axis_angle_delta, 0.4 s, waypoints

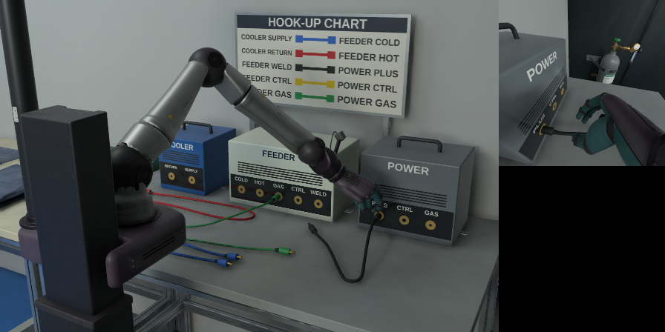R 611 -373 944, 51 -7 -86, -12 -99 1, 25, tips 14 27 125, 24 67 125, 7 67 125, -10 40 66, -21 39 59. Base. Camera -830 -843 1547, 82 48 -31, 50 -86 -2

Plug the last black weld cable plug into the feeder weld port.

position: 0.1 -0.2 0.0; gripper: 2.5; thumb: 0.0 0.0 -0.1; index: 0.0 0.0 0.0; middle: 0.0 0.0 0.0; little: 0.0 0.0 0.0
base: 0.0 3.3 0.0
